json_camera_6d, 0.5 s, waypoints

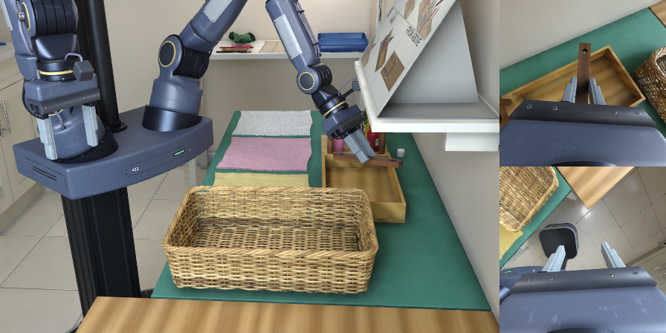R -310 -37 982, 4 92 38, -67 31 -68, 70. L 277 -26 1334, 54 83 -11, -63 32 -71, 23. Base. Camera 611, -4 -92 -39
{"right": {"position": [-0.310, -0.037, 0.982], "rotation": [0.744, 0.232, -0.627, -0.667, 0.307, -0.679], "gripper": 0.070}, "left": {"position": [0.277, -0.026, 1.334], "rotation": [0.552, -0.454, -0.700, -0.635, 0.316, -0.705], "gripper": 0.023}, "base": [0.000, 0.000, 0.000]}

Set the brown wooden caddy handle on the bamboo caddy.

{"right": {"position": [-0.310, -0.037, 0.982], "rotation": [0.744, 0.231, -0.627, -0.667, 0.307, -0.679], "gripper": 0.070}, "left": {"position": [0.246, -0.086, 1.374], "rotation": [0.711, -0.475, -0.519, -0.373, 0.371, -0.850], "gripper": 0.016}, "base": [0.000, 0.000, -0.001]}
